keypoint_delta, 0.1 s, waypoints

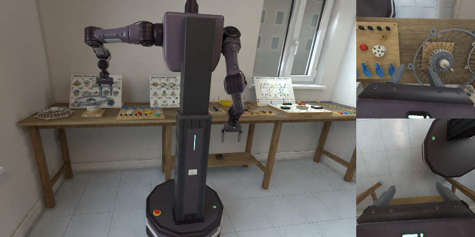R 385 542 1179, 0 100 0, -99 0 -15, 110. L -526 275 1362, 0 100 0, -100 0 -9, 59. Base. Camera 1184, 1 31 95, 100 -3 0

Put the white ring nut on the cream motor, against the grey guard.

R500500500500500500500500500 L670539516501501511502500489 B501501500
